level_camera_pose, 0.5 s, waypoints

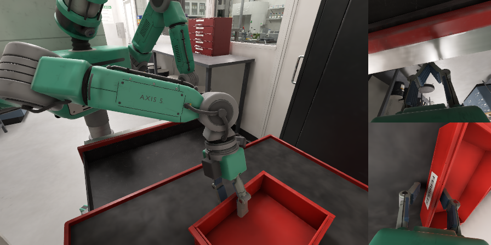R 103 351 252, 21 94 -28, 56 -35 -75, 42. L -18 427 858, -16 95 27, -87 0 -50, 0. Base. Camera 486, -1 49 87, 100 1 0
R526588313521594472556465425042 L495607465484595527413500450000 B500500500

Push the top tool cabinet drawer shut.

R523573315521594472556465425070 L502607454486596525413500450000
